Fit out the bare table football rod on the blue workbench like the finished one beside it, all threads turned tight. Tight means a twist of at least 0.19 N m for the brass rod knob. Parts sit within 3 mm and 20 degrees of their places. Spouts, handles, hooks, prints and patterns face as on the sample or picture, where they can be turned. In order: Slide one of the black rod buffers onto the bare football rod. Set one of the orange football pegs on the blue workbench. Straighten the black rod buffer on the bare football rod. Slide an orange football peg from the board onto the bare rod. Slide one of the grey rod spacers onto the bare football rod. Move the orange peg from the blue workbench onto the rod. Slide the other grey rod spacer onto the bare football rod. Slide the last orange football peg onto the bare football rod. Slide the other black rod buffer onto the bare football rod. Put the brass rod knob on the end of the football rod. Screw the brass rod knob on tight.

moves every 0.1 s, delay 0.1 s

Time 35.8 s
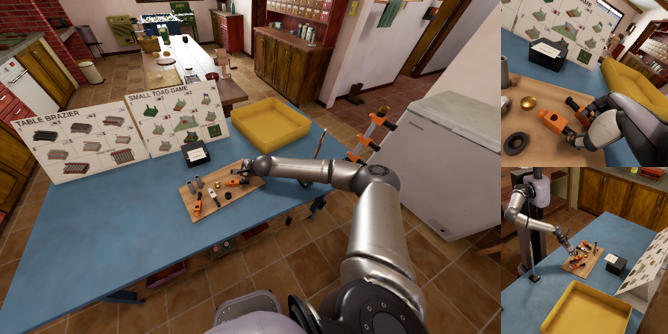C549 R491644363466594497491500600021t513516604i513563605m505537562r492534555e571580306 E485549

R489525500t500499500i500500501
R488526500t500499500
R490524499t500499500i500501500
R492520499t500504500i500493499
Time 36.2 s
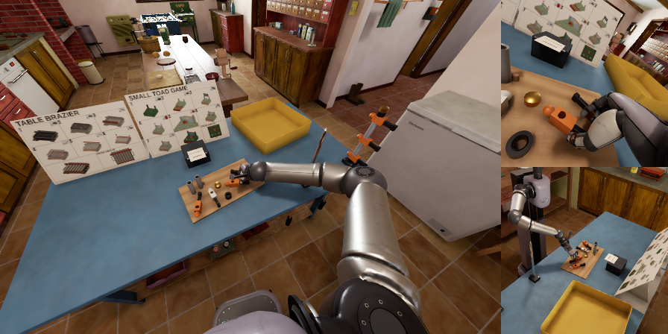C549 R488652363466594496491501600022t512516604i513563606m505537562r492534555e567584308 E485549

R494515499t500505500
R495509499t500505500i500494500
R497505499t500505500i500495500
Rt500504500i500495500
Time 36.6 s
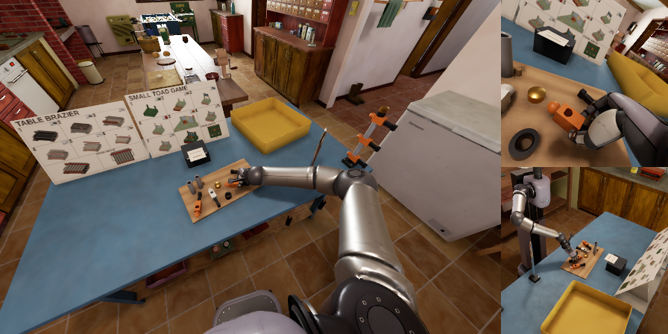C549 R486656363466594496491500600013t513521605i513556606m505537562r492534555e565586309 E485549

Rt500501500i500498500
Rt500505499i501495499m500500499
Rt501509497i502491497m500500497r500500498
Rt501511497i502488496
Rm500500497r500500497
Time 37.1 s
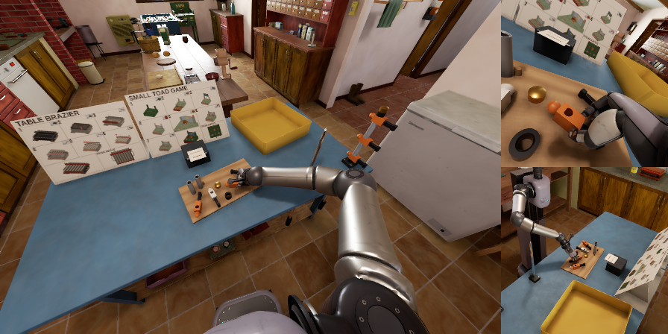C549 R486657363466594496491500600011t513522604i513554605m506537560r492534554e565586309 E485549

Rt501512497m500500497
Rr500500498
Rm500500497r500500498
R500498499
R500494499m500500498r500500498
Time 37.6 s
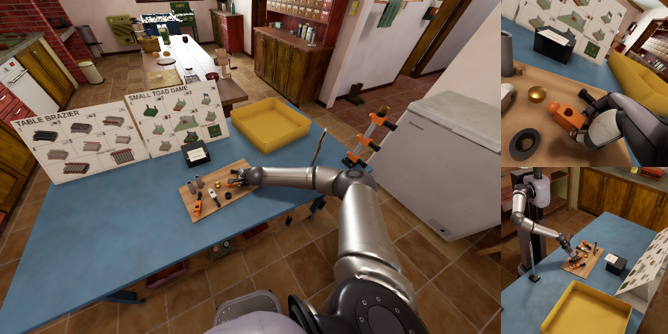C549 R486657363466594496491500600011t513522604i513554605m506537556r492534551e565586309 E485549

R501486499m500500498r500500498
R503477499500501500500
R508468499500504500500
R516459498500508500500m500501499r500501499e520485492
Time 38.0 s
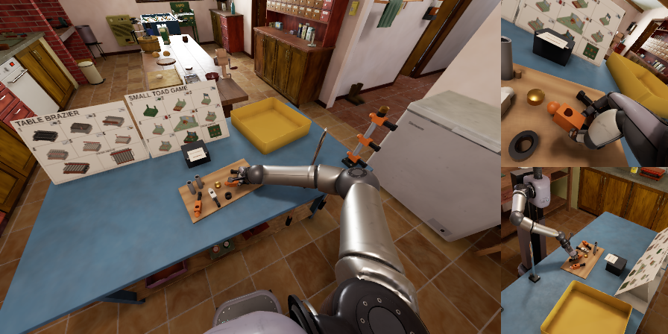C549 R487652363466594497491500600011t513522604i513554605m506537554r492534549e567583308 E485549

R524452498500512500500
R533447497500516500500
R538445497500519500500
R541445497500520500500r500501499
